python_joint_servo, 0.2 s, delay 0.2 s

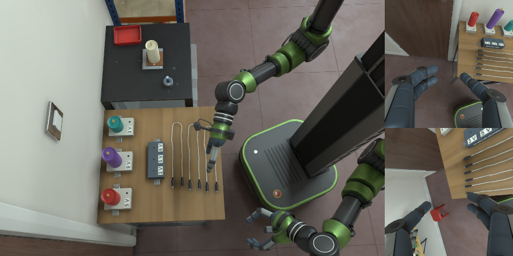R joints -13 -7 109 56 -47 116, 530 -5 1070, 41 40 -82, -43 -70 -56, 69, tips 0 -43 146, 12 43 146, -12 43 146. L joints 26 -6 111 58 -104 45, 507 252 1073, 63 -23 -74, -34 -94 0, 42, tips 0 30 146, 12 -29 147, -12 -29 147. Torso joints 817. Base. Camera 683 246 2139, -12 -33 -94, -92 39 -2
right.servo_j([-0.227, -0.123, 1.895, 0.981, -0.822, 2.018])
right.gripper.move(0.069)
right.move_thumb(0.000, -0.043, 0.146)
right.move_index(0.012, 0.043, 0.146)
right.move_middle(-0.012, 0.043, 0.146)
left.servo_j([0.449, -0.097, 1.944, 1.005, -1.819, 0.782])
left.gripper.move(0.042)
left.move_thumb(0.000, 0.030, 0.146)
left.move_index(0.012, -0.029, 0.147)
left.move_middle(-0.012, -0.029, 0.147)
torso.move(0.817)
base.move(0.000, 0.000, 0.000)

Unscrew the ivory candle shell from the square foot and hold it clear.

right.servo_j([-0.298, -0.093, 1.901, 0.885, -0.768, 2.244])
right.gripper.move(0.072)
right.move_thumb(0.000, -0.046, 0.146)
right.move_index(0.012, 0.044, 0.146)
right.move_middle(-0.012, 0.044, 0.146)
left.servo_j([0.449, -0.098, 1.944, 1.007, -1.817, 0.780])
left.gripper.move(0.027)
left.move_thumb(0.000, 0.021, 0.143)
left.move_index(0.012, -0.021, 0.145)
left.move_middle(-0.012, -0.021, 0.145)
